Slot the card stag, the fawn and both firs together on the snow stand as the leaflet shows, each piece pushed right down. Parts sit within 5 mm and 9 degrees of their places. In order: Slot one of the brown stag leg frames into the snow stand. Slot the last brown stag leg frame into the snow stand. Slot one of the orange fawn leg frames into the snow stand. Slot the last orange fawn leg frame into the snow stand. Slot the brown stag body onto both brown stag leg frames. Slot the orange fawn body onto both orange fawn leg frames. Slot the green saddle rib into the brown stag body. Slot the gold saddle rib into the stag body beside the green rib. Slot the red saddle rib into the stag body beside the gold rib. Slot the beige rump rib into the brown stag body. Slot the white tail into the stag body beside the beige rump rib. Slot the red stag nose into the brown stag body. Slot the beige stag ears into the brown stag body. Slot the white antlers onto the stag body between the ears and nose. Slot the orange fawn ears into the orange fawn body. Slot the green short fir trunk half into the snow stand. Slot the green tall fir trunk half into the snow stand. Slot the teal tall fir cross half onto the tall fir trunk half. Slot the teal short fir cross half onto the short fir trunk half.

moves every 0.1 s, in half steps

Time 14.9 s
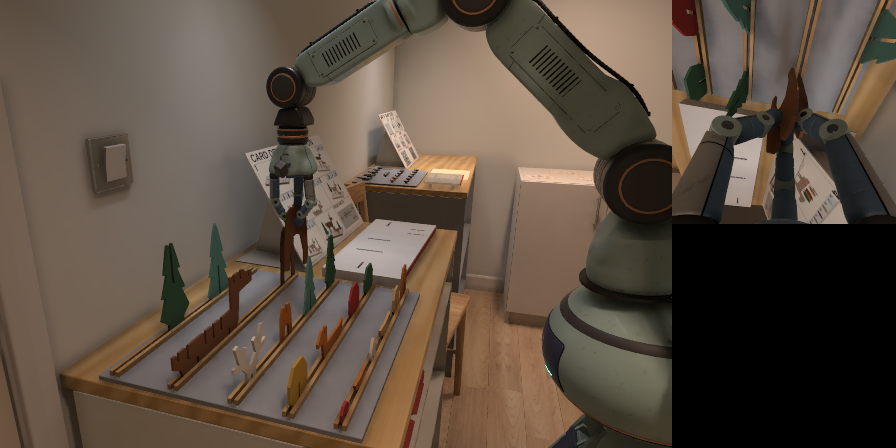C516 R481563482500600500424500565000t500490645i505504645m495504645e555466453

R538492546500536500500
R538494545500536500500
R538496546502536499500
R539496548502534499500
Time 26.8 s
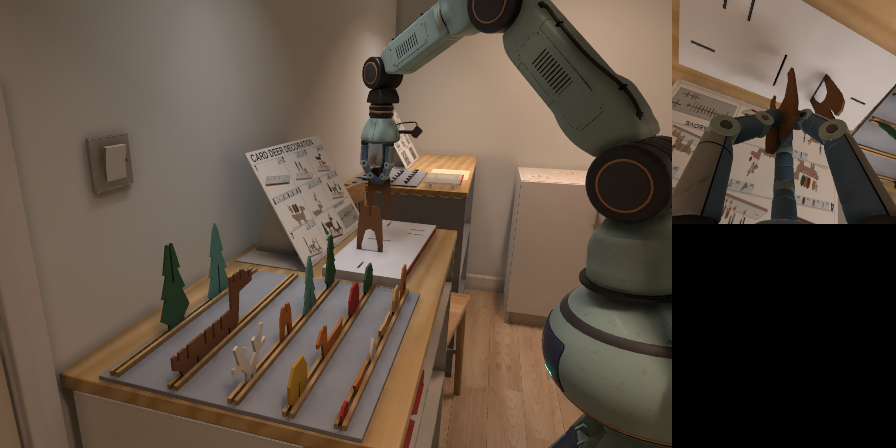C516 R528560547500600500459500409000t500490645i504504645m494503645e573466481

R510574508500478500500
R504558505500488500500
R501538502
R500518500
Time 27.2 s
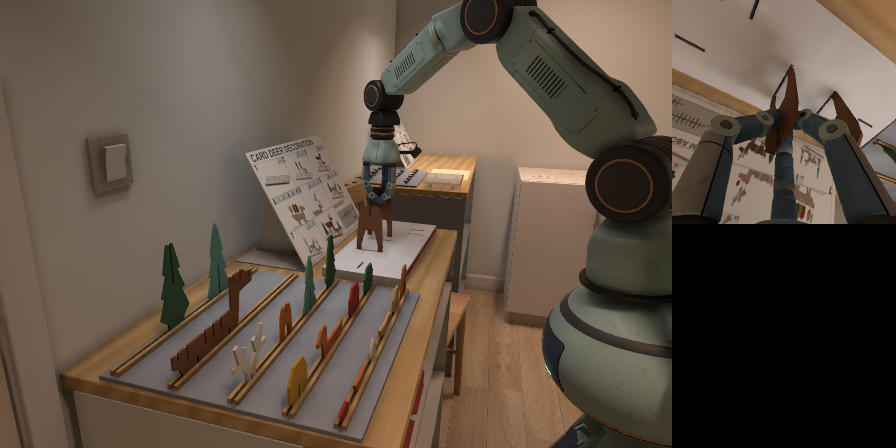C516 R528569548500600499464499407000t500490645i504504645m494503645e572469483

hold
hold
R504506498501496502500
R504512498
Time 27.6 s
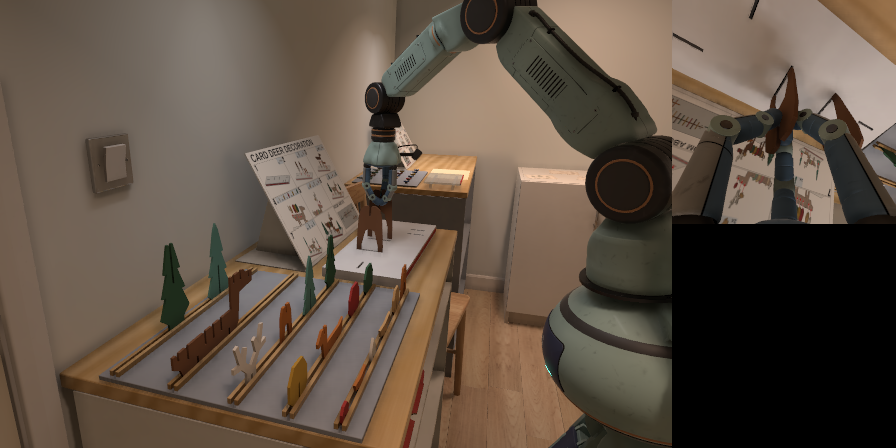C516 R529570548499600500466500406000t500490645i504504645m494503645e572469483

R502516499500498500500
R500520500
R500522500
R502520499
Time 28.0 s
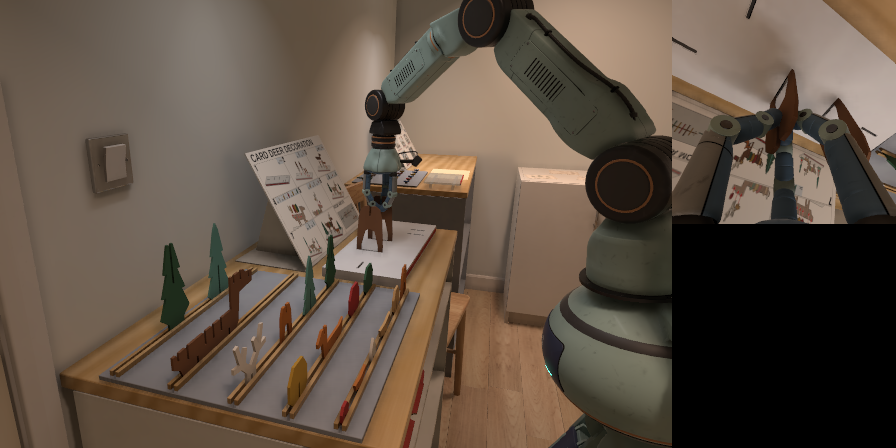C516 R529574548499600500466499406000t500490645i504504645m494503645e571470485

R502512499
R500504500
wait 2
Rt500516491i481488485m520488485
Rt500500501i499500500m501500500
Rt500498500i502501500m498501500
Rt500496500i503502500m497502500
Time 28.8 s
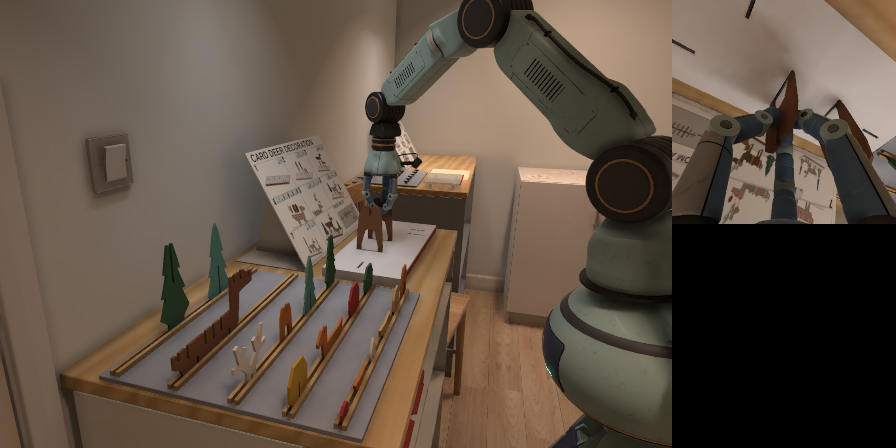C516 R529575548499600500466500406003t500488646i506505646m493505646e571471485

Rt500493499i508504499m493503499
Rt500492500i508503500m493503500
Rt500496501i507503501m494503501
Rt500500501
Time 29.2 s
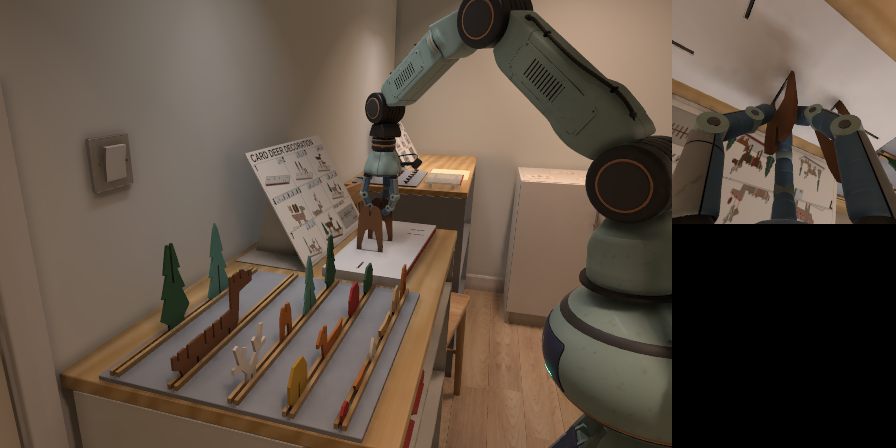C516 R529575548499600500466500406018t500480646i513508646m486508646e571471485

Ri502501501
hold
Ri501500500
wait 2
R500486500
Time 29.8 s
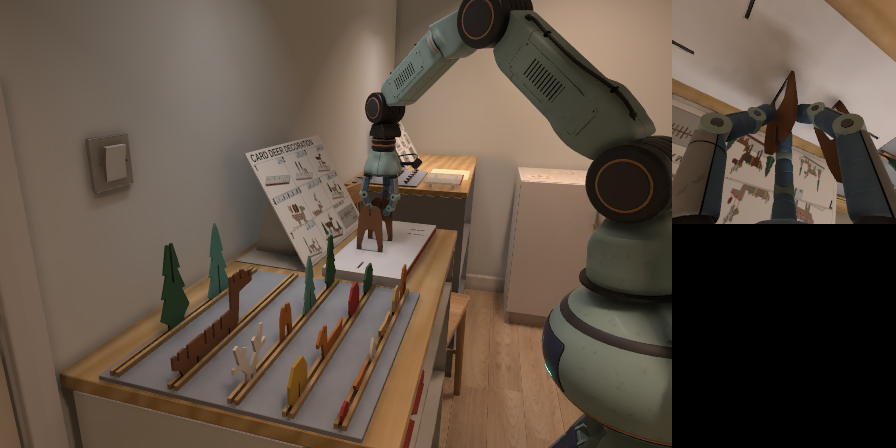C516 R529575548499600500466500406020t500482647i515509647m485509647e571471485

R500470500
R500458500
R499452498i501500500m499501500
R498454495
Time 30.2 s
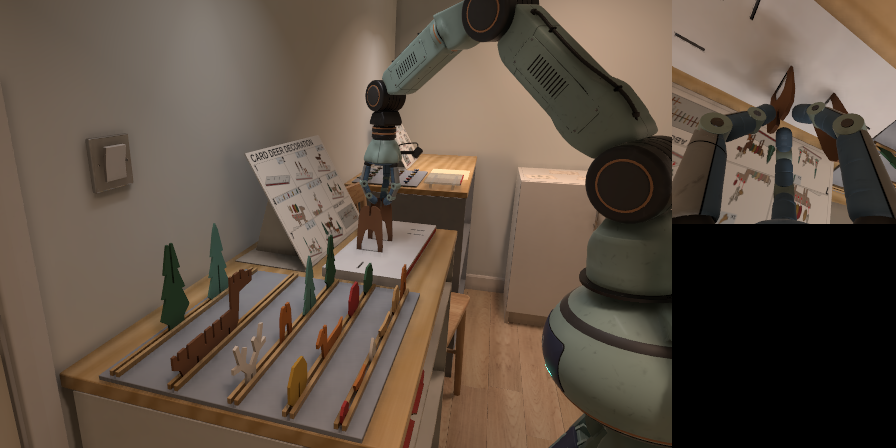C516 R529567547499600500466500406020t500482647i515509647m485509647e572468483

R493460485500498500500
R485470461498492501500
R474478437498486501500
R466484419500476500500
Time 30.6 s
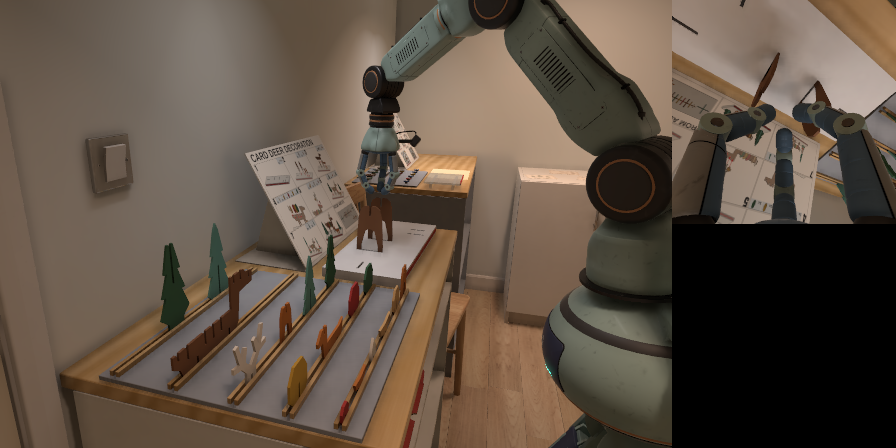C516 R526560539499600500471499404021t500482647i516509647m484509647e573463476

R464488409500468500500
R464494404500464500500
R463496407499462498500
R463498407499462498500
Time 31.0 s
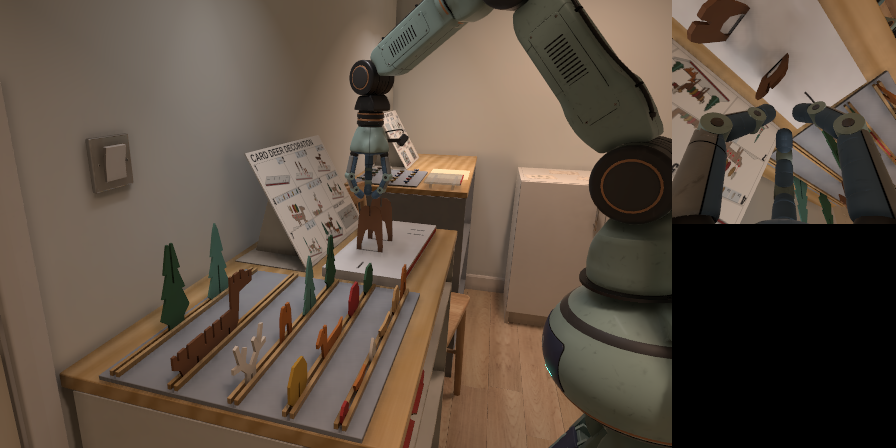C516 R518558519499600500497500400021t500482647i516509647m484509647e573457465

R462500405498462501500
R463502407498462501500
R464504409500462500500
R463506407500460500500
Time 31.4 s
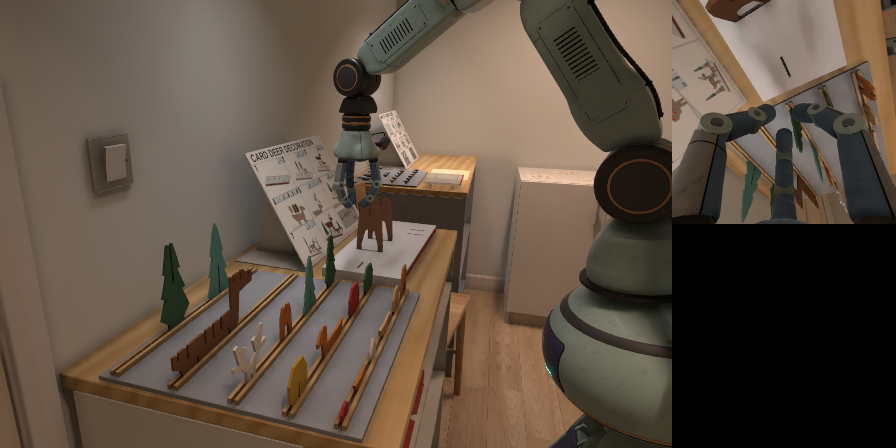C516 R509559498500600500527500404021t500482647i516509647m484509647e572454456

R464504409498462501500
R462506405497462499500
R463508407498462501500
R464512409498462501500
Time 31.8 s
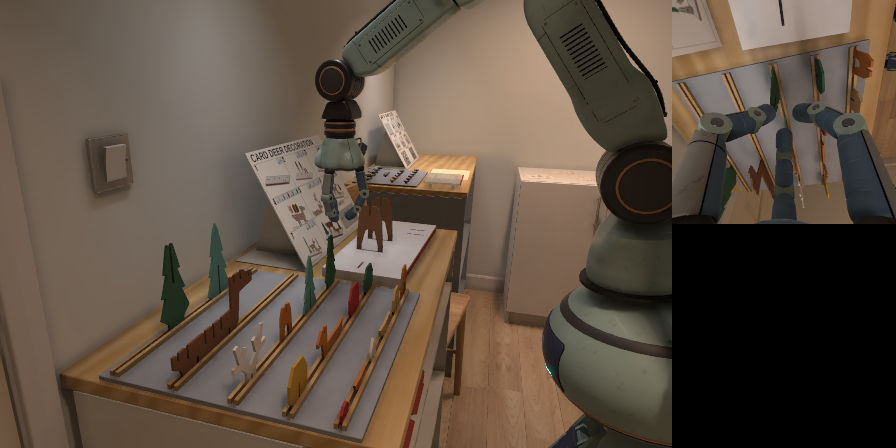C516 R501560478500600500554500416021t500482647i516509647m484510647e569454449

R465512408500462500500
R465514406500462500500
R463514407498462501500
R464516411498462501500
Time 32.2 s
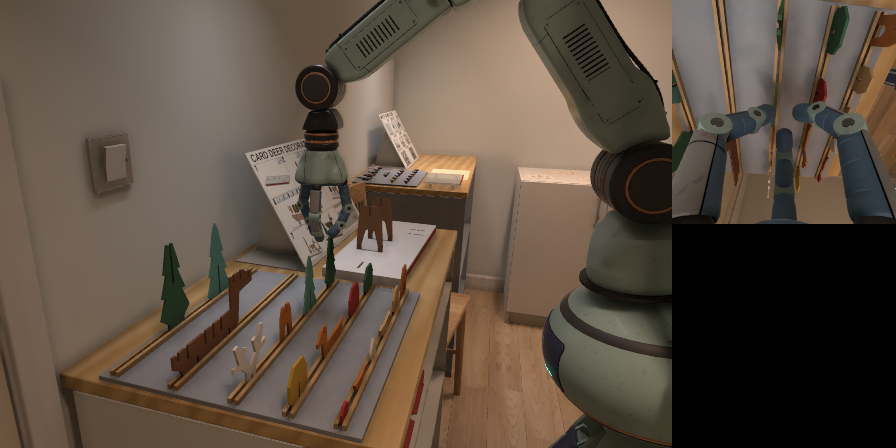C516 R493563457500600500576500435021t500482647i516509647m484510647e565455443

R464520411498462501500
R465524408498462501500
R466528410500464500500
R468534420500472500500
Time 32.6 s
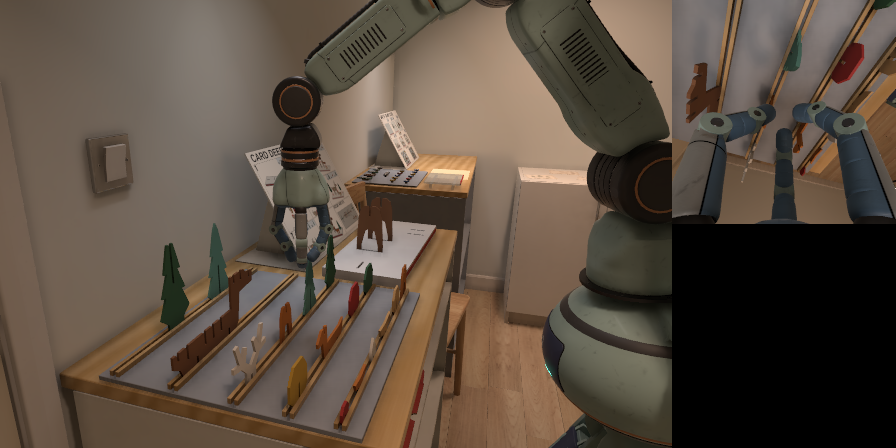C516 R485568438501600500591500459021t500482647i516509647m484510647e558460436

R472538432498480501500
R482536455498490501500
R492530477
R499518492
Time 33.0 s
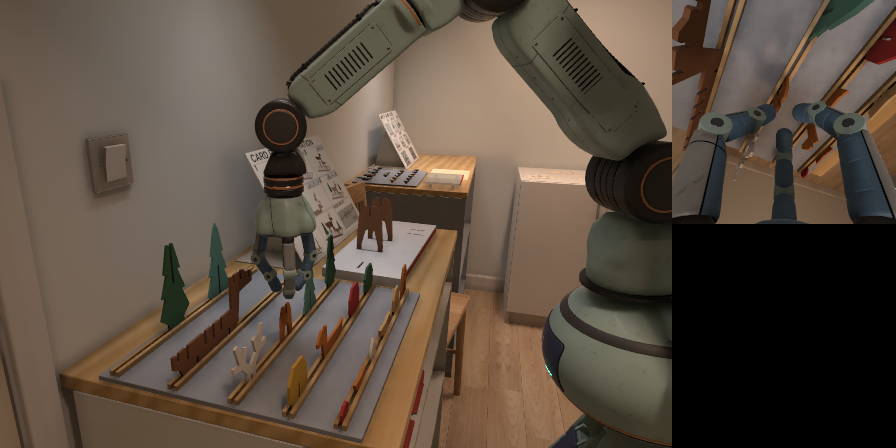C516 R481576427501600500595499468021t500482647i516509647m484510647e551465431

hold
R500500500
hold
R500502500500498500500
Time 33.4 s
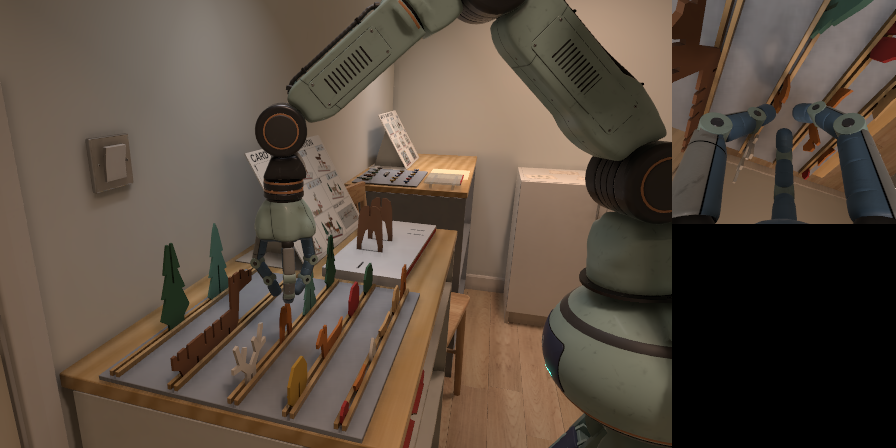C516 R481577427500600500595500468021t500482647i516509647m484510647e551465431

R499510503
R498522505
R498532505501500502500
R501538502t500505500i496498500m504497500
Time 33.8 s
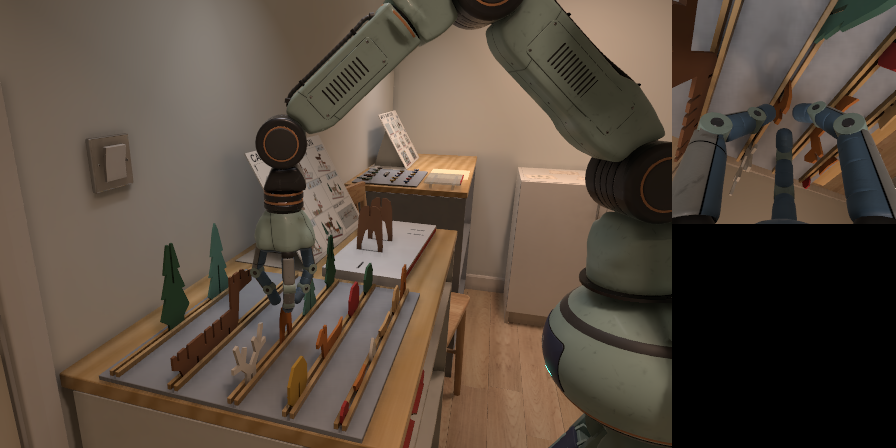C516 R481582428500600500595500469021t500482647i516509647m484509647e549467432

R500536500
R500530500t500505500i495498500m504497500
R500516500t500505500i495497500m505497500
R500504500t500505500i495497500m505498500
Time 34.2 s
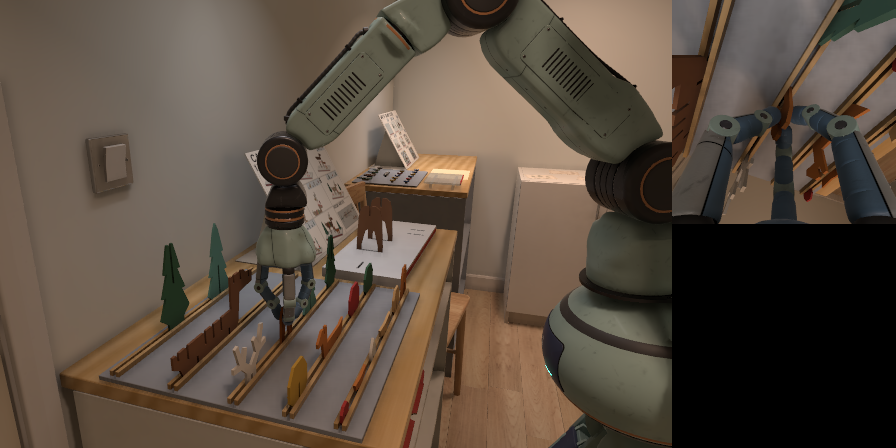C516 R481587428500600500595500469009t500488647i511506647m489506647e547470431

Rt500501500i495497500m505497500
Rt500499499i495497499m500500499
Rt500499499i494496499
Rt500509496i492494495m509494495
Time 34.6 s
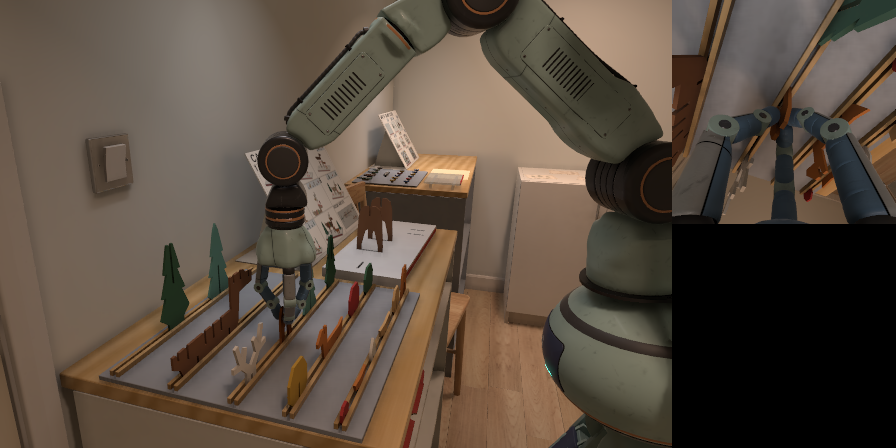C516 R481587428500600500595500469006t500487647i507505647m491506646e547470431

R500498500t500522488i479487483m524485483
R500486500t500532479i468480468m535480469
R501472502t500533476i466479464m534479465
R508460507m534479465
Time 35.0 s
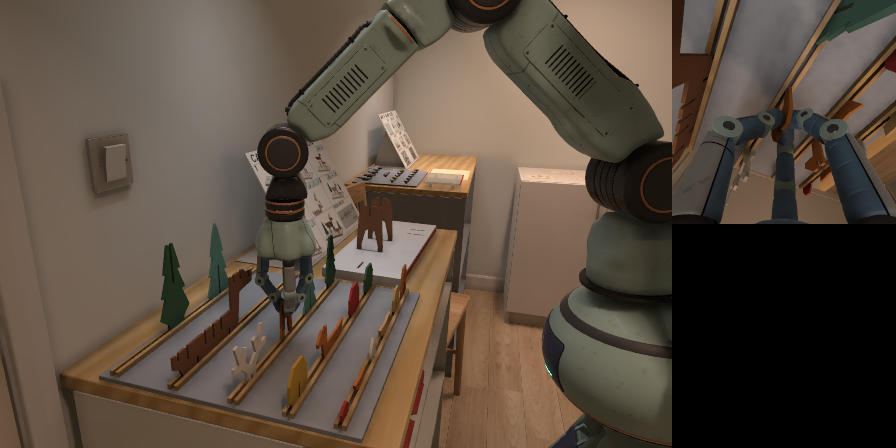C516 R481582428500600500595501469000t500491646i505504646m495505645e550467432

R519450518t500530477i466479463
R532440536499504498500t500530478
R542436554499508498500
R550440567500518500500
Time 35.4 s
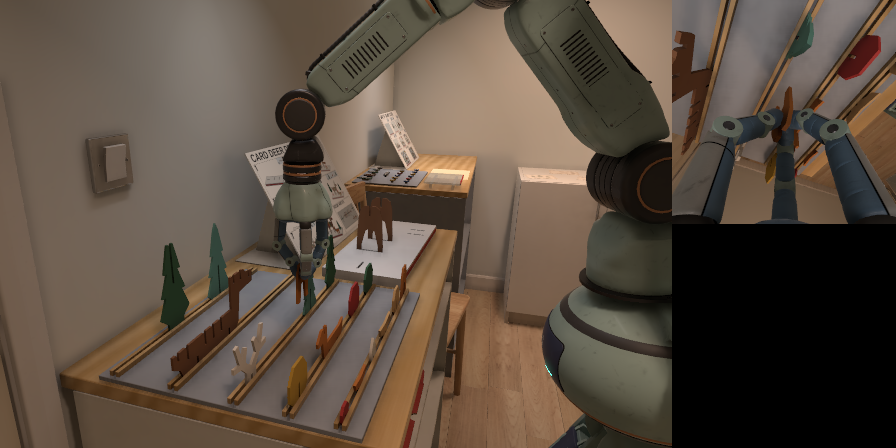C516 R488570437499600500594501465000t500491646i505504646m495505645e557460435

R555450578500526500500
R556462587499532498500
R556472591501536497500
R555480594502538499500
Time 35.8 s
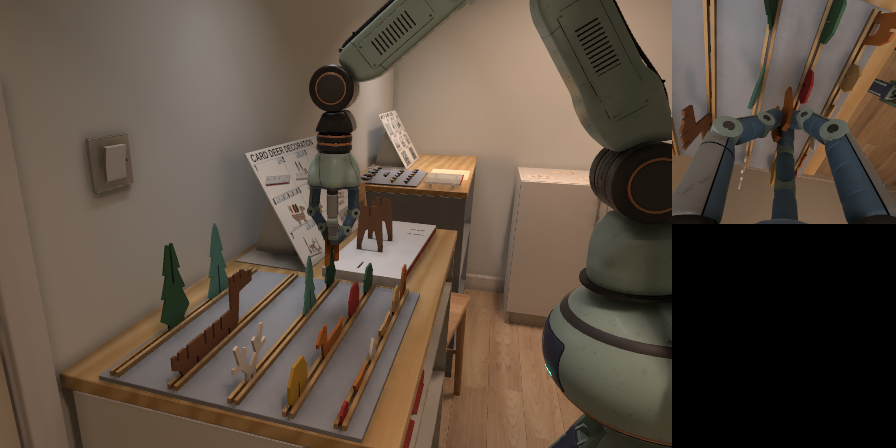C516 R501563456499600500582500442000t500491646i505504646m495505645e570452441

R556486595502538499500
R556492595501538497500
R554498596501538497500
R553502594502538499500
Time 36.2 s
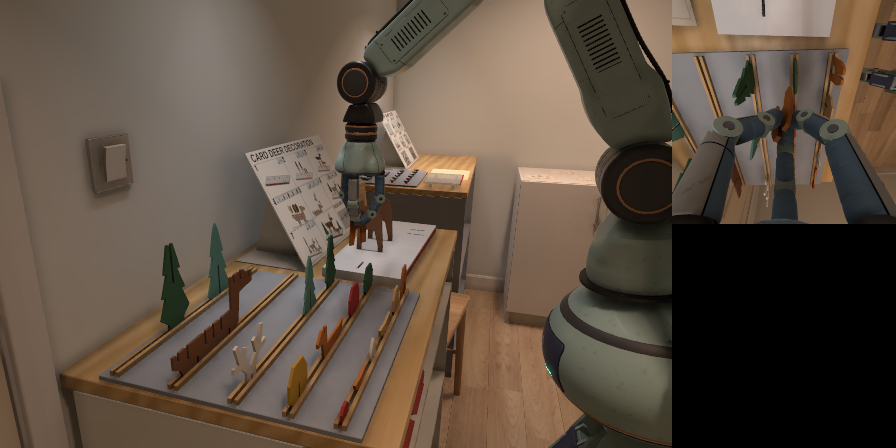C516 R513561476500600500562500422000t500491646i505504646m495505645e577449446

R553506594502538499500
R552508597500538500500
R553510599502538499500
R550514596502536499500
